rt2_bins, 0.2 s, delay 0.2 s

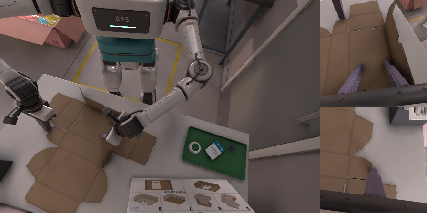R 470 -339 815, 22 -14 -97, -45 -89 2, 0. L 477 -76 819, -23 -46 -86, -90 44 0, 66. Base. Camera 682 67 1548, -40 13 -91, 5 99 12

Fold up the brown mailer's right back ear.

0 129 129 135 129 128 128 255 128 128 128 128 128 128 123 128 128 128
